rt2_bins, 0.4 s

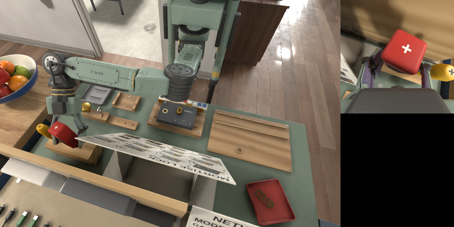R 794 -298 150, 67 15 -73, 31 -95 9, 74. Base. Camera 931 109 687, -51 -17 -84, -28 96 -2

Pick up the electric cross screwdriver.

0 127 127 132 115 148 178 99 128 128 128
